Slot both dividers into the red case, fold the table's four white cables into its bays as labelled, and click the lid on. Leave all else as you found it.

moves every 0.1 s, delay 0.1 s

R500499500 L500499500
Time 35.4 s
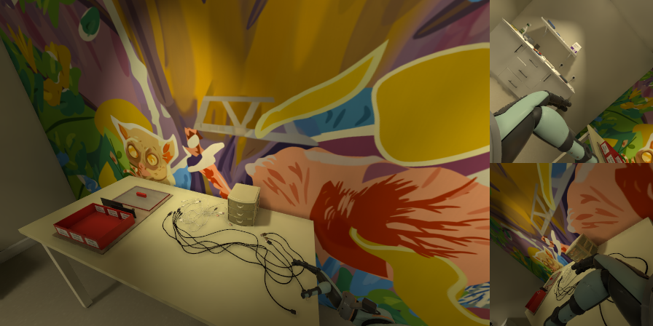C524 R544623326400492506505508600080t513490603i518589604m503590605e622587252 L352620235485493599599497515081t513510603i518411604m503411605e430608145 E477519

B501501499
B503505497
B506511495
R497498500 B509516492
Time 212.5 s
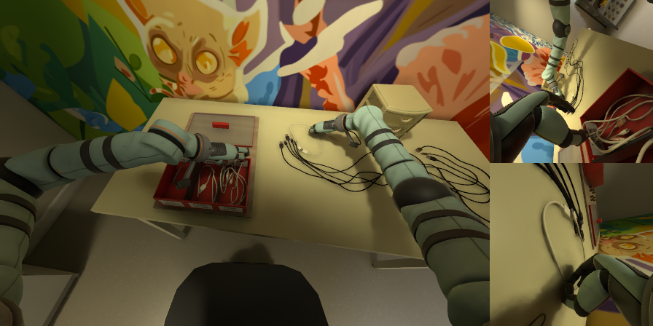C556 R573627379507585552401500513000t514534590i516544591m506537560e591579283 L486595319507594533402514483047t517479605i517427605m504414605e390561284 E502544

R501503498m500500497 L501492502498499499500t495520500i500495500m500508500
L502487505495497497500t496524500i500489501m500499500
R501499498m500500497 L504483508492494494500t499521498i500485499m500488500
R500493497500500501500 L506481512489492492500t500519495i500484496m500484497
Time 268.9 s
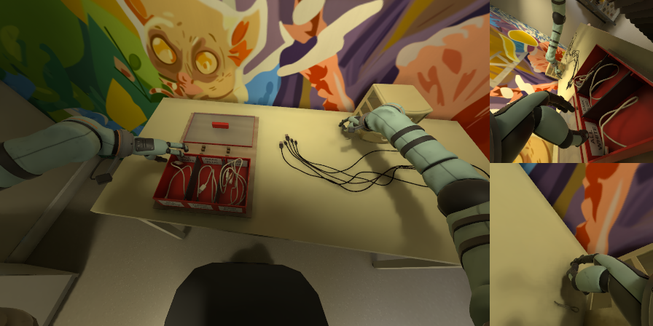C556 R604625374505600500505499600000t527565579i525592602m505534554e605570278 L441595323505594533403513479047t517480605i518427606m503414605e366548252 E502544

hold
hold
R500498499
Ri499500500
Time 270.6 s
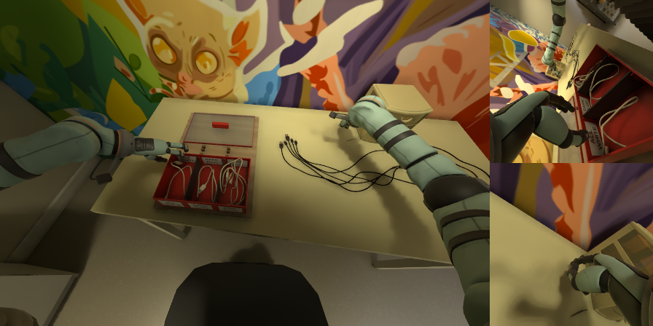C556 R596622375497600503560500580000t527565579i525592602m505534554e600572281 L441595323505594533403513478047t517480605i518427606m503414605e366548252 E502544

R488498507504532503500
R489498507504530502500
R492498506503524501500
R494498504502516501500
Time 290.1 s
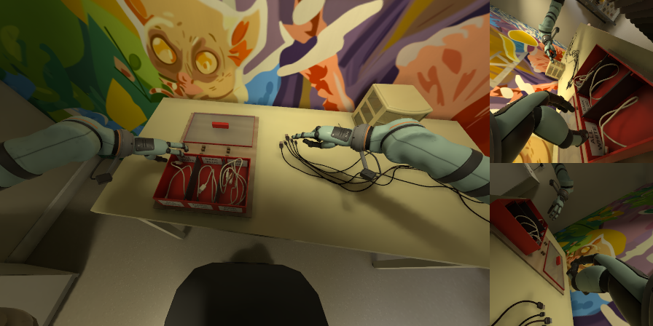C556 R545590331476588540416461536000t527565579i524592602m505534554e626558253 L441595323505594533403513478047t517480605i518427606m503414605e366548253 E502544

hold
hold
hold
R499499499
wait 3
Lt500503500i500512500m500513500
Li501509501m500516500
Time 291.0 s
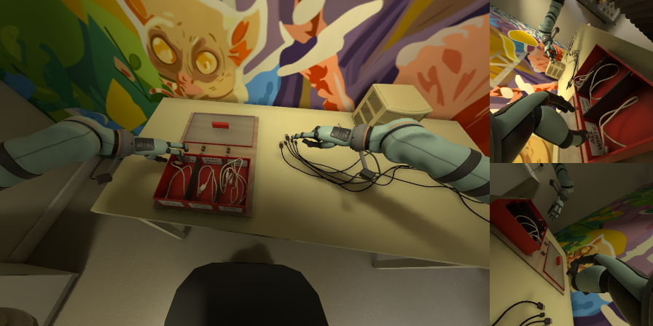C556 R545590331476588540416461536000t527565579i524592602m505534554e626558254 L441595323505594533403513478047t517480605i518427606m503414605e366548252 E502544

Li501516498m500514501
Li500516497m500512501
Li499516496m500511500
Li499515494m500512499
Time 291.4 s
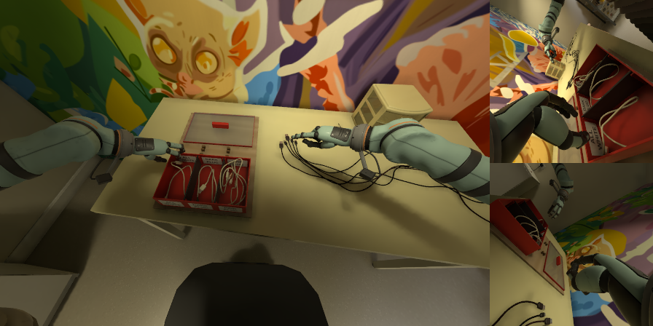C556 R545590331476588540416461536000t527565579i524592602m505534554e626558254 L441595323505594533403513478033t517483605i519444605m503431606e366548253 E502544

Li499514493m500510499
Li499514492
Li498512492
Li499508493
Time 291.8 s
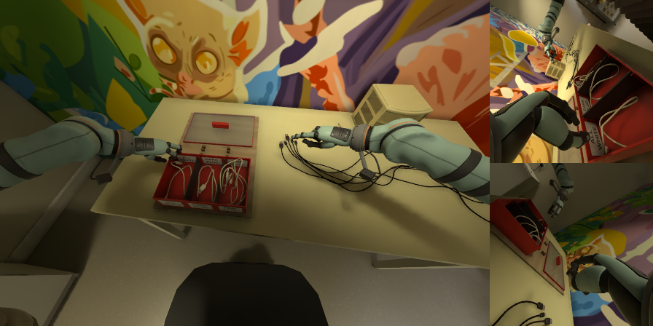C556 R545590331476588540416461536000t527565579i524592602m505534554e626558254 L441595323505594533403513478017t517483605i517462597m503444605e366548253 E502544

Li500505494
Li500503495
L503499498500501500500i500502495
L516499497496503501500i500502496
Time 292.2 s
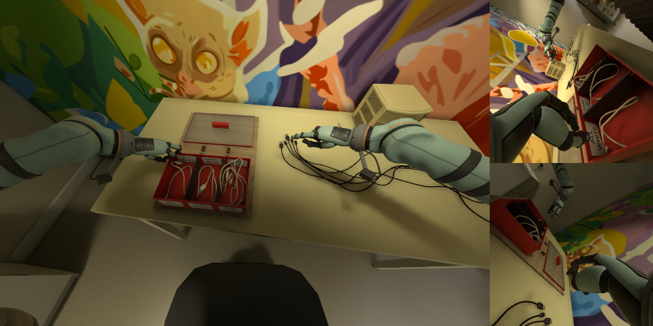C556 R545590331476588540416461536000t527565579i524592602m505534554e626558254 L441595323505594533403513478012t517483605i517471588m503445605e366548253 E502544

L531500496492506502500i500501497
L542501496490508503500
L548500495488508504500
L549500493488509504500
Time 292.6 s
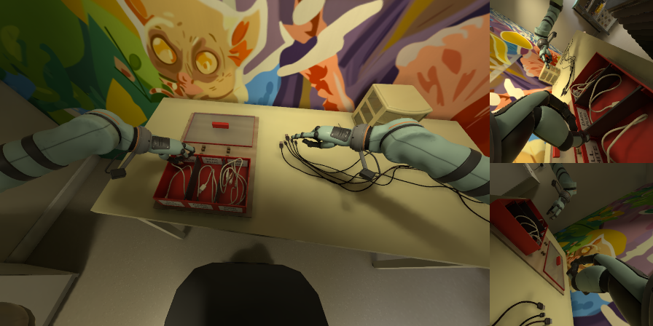C556 R545590331476589540416461536000t527565579i524592602m505534554e626558254 L453596322505597523401509485012t517483605i517473584m503445605e372554264 E502544

L548501493489509503500
L543504494490508503500
L536508495491506502500
L521515497495504501500
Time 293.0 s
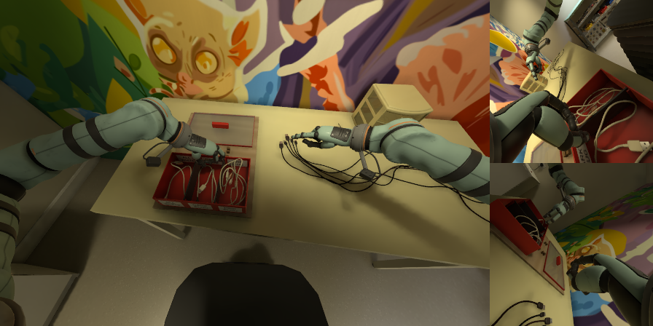C556 R545590331476588540416461536000t527565579i524592602m505534554e625558253 L475599318501600503400501499012t517483605i517473584m503445605e390560285 E502544

L508520498
L506514497
L512506496
L518503496
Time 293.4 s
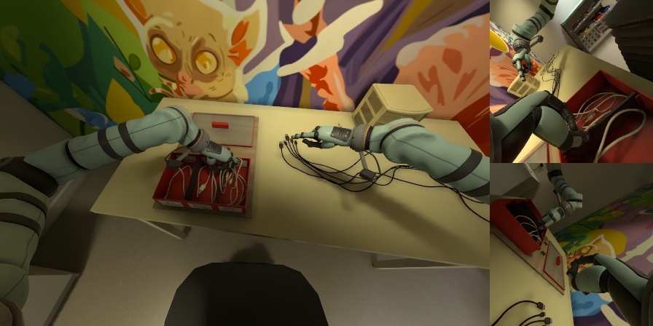C556 R545590331476588540416461536000t527565579i524592602m505534554e626558253 L480605318500600500400500501012t517483605i517473584m503445605e393564286 E502544

L519505496
L512514498
L505522499
L500525498
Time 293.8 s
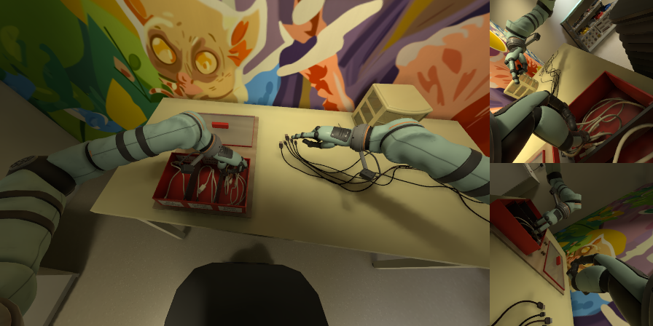C556 R544590331476588540416460536000t527565579i524592602m505534554e625558253 L487610317500600500400500501012t517483605i517473584m503445605e398567288 E502544

L499521499
L499505499500500500500
L499487499
L500470499
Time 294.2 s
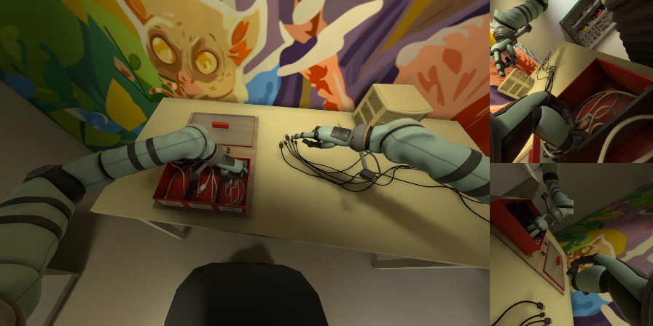C556 R545590331476588540416461536000t527565579i524592602m505534554e626558253 L488617317500600500400500501011t517483605i517473584m503445605e399572287 E502544

L500459499
L499459499
L499464499
L500478499
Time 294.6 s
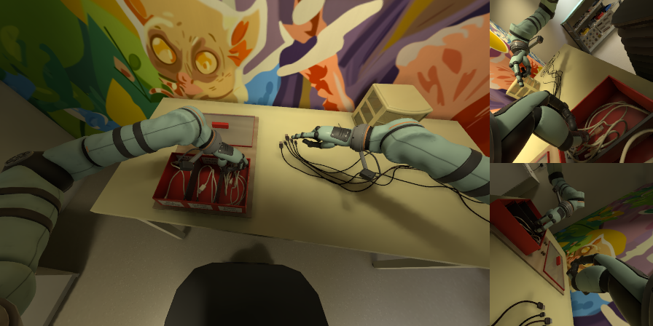C556 R545590331476588540416460536000t527565579i524592602m505534554e625558253 L488603317500600501400500501011t517483605i517473584m503445605e398563290 E502544

hold
hold
hold
hold
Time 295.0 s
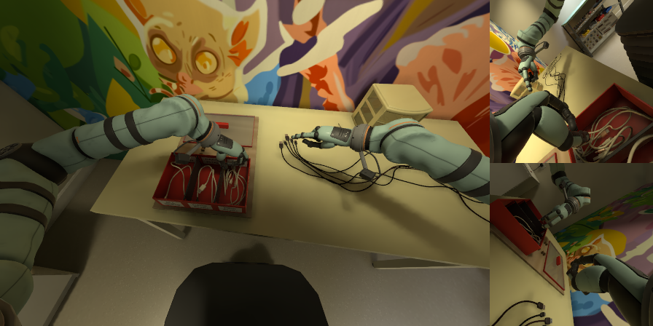C556 R545590331476588540416460536000t527565579i524592602m505534554e625558253 L488597317500600500400500501011t517483605i517473584m503445605e398560291 E502544

hold
hold
hold
hold
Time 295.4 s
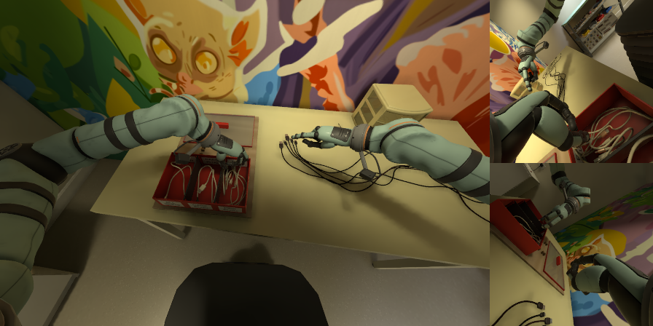C556 R545590331476588540416460536000t527565579i524592602m505534554e625558253 L488597317500600500400500501011t517483605i517473584m503445605e398560291 E502544

hold
hold
hold
L497498506498494498500t495498500i501470520m500496500
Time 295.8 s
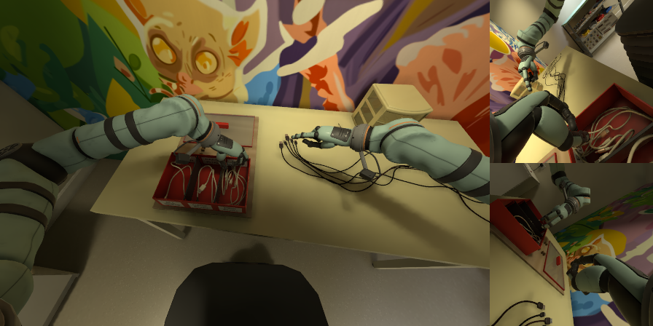C556 R545590331476588540416460536000t527565579i524592602m505534554e625558253 L488598317500600500400500501011t517483605i517473584m503445605e398560291 E502544

L495498513496487496500i501474520
L493498519494481494500i501475514
L491498524493477493500i500487504
L491498525493476493500i500493502
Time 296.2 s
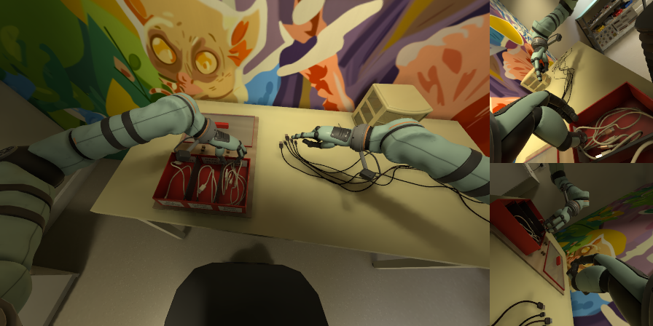C556 R545590331476588540416460536000t527565579i524592602m505534554e625558253 L486597322506600495402505483024t513481605i518448603m503441605e396560289 E502544

L491498525493475493500
L491498525493475493500
L491499525493476493500
L491499525493475493500
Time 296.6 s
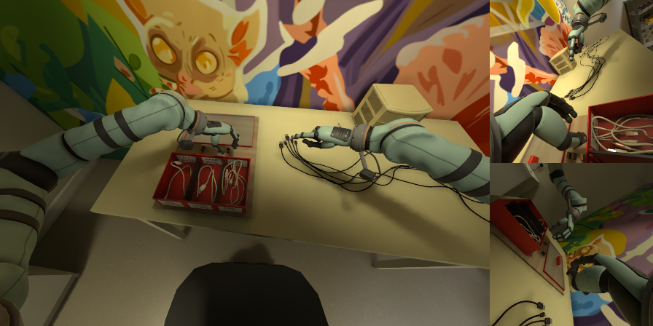C556 R545590331476588540416461536000t527565579i524592602m505534554e625558253 L483597333520597488416511447028t512481605i518441605m503441605e393561287 E502544

L491498525493475492500
L492498524493475492500
L492498524493475493500
L492498524493475493500
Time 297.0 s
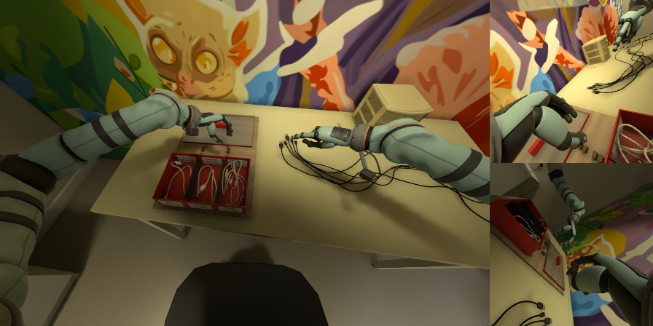C556 R545590331476588540416461536000t527565579i524592602m505534554e626558253 L480597345536592487443511419028t512481605i518441605m503441605e392562286 E502544

L492499525493475493500
L492500525493477493500
L491502526494479494500
L491507528496484496500
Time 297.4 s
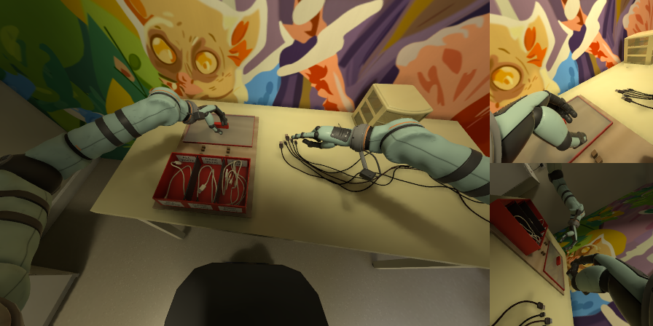C556 R545590331476588540416461536000t527565579i524592602m505534554e626558253 L476597358551586493481503402028t512481605i518441605m503441605e395563288 E502544

L491513530498490498500
L491519532499495499500
L491521532
L492519527
